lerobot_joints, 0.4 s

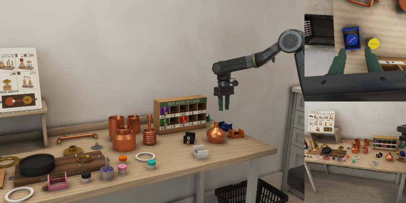R joints -27 35 70 2 79 -160, 553 190 128, -8 -1 -100, -12 99 0, 36. Torso joints 312. Base. Camera -592 1153 506, 89 -41 -23, -42 -91 0
{"j1.pos": -27.4, "j2.pos": 34.9, "j3.pos": 69.7, "j4.pos": 1.7, "j5.pos": 79.5, "j6.pos": -160.1, "grip.pos": 33, "t1.pos": 311.7, "forward.pos": 0.0, "left.pos": 0.0, "turn_left.pos": 0.0}

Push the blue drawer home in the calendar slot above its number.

{"j1.pos": -24.8, "j2.pos": 44.1, "j3.pos": 65.2, "j4.pos": 1.6, "j5.pos": 75.4, "j6.pos": -163.3, "grip.pos": 33, "t1.pos": 311.8, "forward.pos": 0.0, "left.pos": 0.1, "turn_left.pos": 0.0}
